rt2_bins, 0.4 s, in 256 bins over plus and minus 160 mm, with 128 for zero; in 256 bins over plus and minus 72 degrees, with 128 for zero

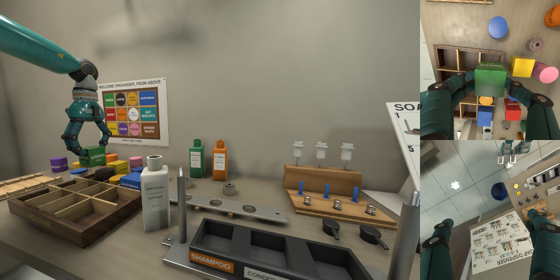R 476 -305 427, 0 1 -100, 0 100 1, 126, tips 0 -75 146, 12 74 147, -12 74 147. L 271 631 129, 0 0 -100, 92 39 -1, 44, tips 0 31 145, 12 -30 146, -12 -31 146. Base. Head 40 8. Camera 178 60 220, 76 64 -14, 64 -77 0

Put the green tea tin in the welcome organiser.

0 128 128 128 128 128 128 0 128 128 128 128 128 128 128 128 128 124 132 128 128 128 125 195 128 128 128 128 128 128 128 128 128 128 128 128 128 128
